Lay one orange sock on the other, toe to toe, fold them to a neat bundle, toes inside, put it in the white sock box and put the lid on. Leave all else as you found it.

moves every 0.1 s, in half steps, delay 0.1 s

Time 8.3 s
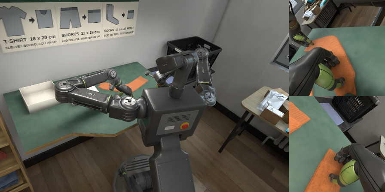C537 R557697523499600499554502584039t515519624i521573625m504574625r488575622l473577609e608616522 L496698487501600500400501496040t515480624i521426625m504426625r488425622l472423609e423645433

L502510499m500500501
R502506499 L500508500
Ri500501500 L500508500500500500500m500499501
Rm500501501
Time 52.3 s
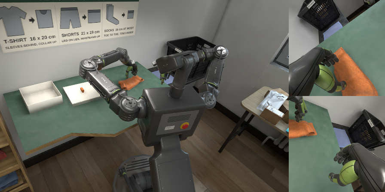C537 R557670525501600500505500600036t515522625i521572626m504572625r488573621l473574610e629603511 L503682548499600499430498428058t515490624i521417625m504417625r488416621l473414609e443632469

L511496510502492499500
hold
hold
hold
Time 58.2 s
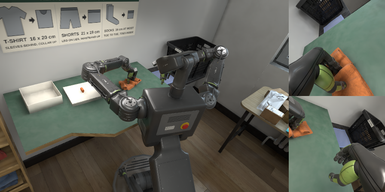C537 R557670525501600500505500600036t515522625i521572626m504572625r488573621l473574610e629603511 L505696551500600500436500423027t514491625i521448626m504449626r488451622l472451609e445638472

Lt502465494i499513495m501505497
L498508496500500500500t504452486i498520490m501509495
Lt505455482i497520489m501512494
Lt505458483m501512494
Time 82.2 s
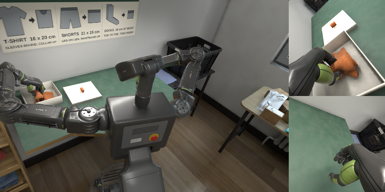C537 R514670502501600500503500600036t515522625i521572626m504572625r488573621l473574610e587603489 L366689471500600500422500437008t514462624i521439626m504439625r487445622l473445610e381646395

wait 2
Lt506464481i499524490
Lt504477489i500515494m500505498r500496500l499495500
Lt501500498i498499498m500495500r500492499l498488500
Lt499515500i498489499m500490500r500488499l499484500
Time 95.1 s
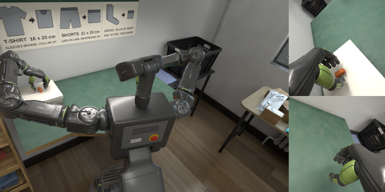C537 R514670502501600500503500600036t515522625i521572626m504572625r488573621l473574610e587603489 L371675474497600499419497442040t515481625i521426625m504426625r488425621l473423609e381642398

L512426468e501478482
L517422450
L520424442
L520432442
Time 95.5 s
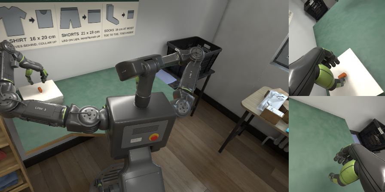C537 R514670502501600500503500600036t515522625i521572626m504572625r488573621l473574610e586602489 L374659466497600499419497442040t515481625i521426625m504426625r488425621l473423609e381638395

L517448455
L513466470
L507482486
hold
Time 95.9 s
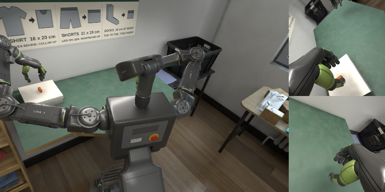C537 R514670502501600500503500600036t515522625i521572626m504572625r488573621l473574610e586603489 L377650457497600499418497442040t515481625i521426625m504426625r488425621l473423609e381637389

hold
hold
hold
hold
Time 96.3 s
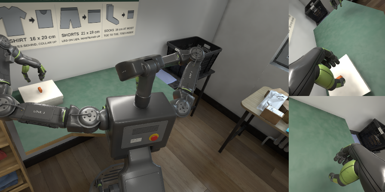C537 R514670502501600500503500600036t515522625i521572626m504572625r488573621l473574610e586603489 L377649457497600499418497442040t515481625i521426625m504426625r488425621l473423609e381637389

hold
hold
hold
hold
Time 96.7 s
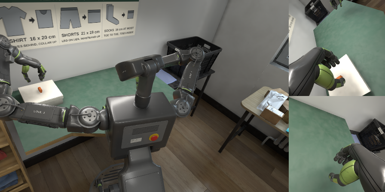C537 R514670502501600500503500600036t515522625i521572626m504572625r488573621l473574610e586603489 L377649457497600499418497442040t515481625i521426625m504426625r488425621l473423609e381637389

hold
hold
hold
hold
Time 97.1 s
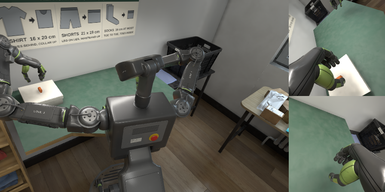C537 R514670502501600500503500600036t515522625i521572626m504572625r488573621l473574610e586603489 L377649457497600499418497442040t515481625i521426625m504426625r488425621l473423609e381637389

done
